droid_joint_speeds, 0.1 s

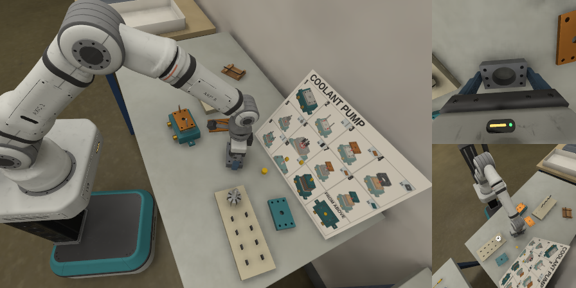R joints -4 43 89 0 48 12, 662 45 21, 1 0 -100, 13 99 0, 97. Torso joints 485. Base. Camera 526 -362 693, 9 56 -83, 100 -8 5

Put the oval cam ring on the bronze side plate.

[0.00, 0.00, -0.01, 0.00, 0.01, 0.00, 0.44, 0.000, 0.000, 0.000, 0.00]
